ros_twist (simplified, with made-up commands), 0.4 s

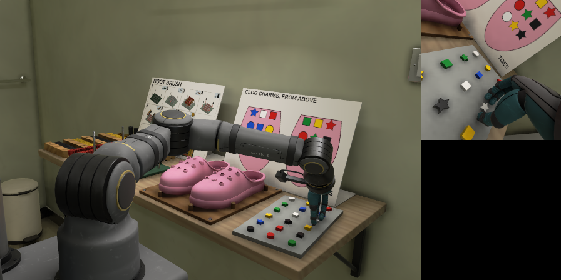R 578 -127 12, 0 0 -100, 98 21 0, 24, tips 13 21 105, 20 58 105, 5 58 105. Base. Camera -238 -530 420, 71 67 -24, 69 -72 3

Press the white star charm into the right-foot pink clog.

twist: {linear: {x: -0.001, y: 0.002, z: -0.003}, angular: {x: 0.00, y: 0.00, z: 0.00}}
gripper: {position: 0.019}
thumb: {thumb_x: 0.001, thumb_y: 0.013, thumb_z: 0.001}
index: {index_x: 0.000, index_y: -0.009, index_z: -0.001}
middle: {middle_x: 0.000, middle_y: -0.013, middle_z: 0.000}
cmd_vel: {linear: {x: 0.000, y: 0.000}, angular: {z: 0.000}}
